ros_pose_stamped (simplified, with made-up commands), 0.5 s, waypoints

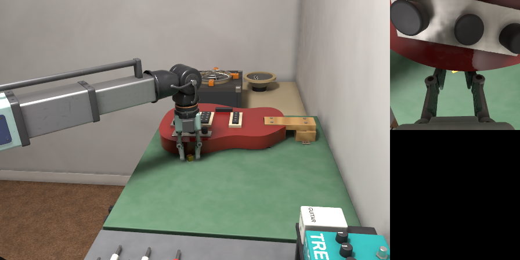R 541 -531 23, 0 0 -100, 22 -98 0, 32. Base. Camera -322 -708 526, 88 16 -44, 16 -99 -5
pose: {position: {x: 0.5406, y: -0.5306, z: 0.0226}, orientation: {x: 0.994, y: 0.110, z: -0.001, w: 0.000}}
gripper: {position: 0.0323}
base: {forward: 0.0000, left: 0.0000, turn_left: 0.000}

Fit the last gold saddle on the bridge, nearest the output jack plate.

pose: {position: {x: 0.5405, y: -0.5307, z: 0.0242}, orientation: {x: 0.994, y: 0.111, z: -0.001, w: 0.000}}
gripper: {position: 0.0003}
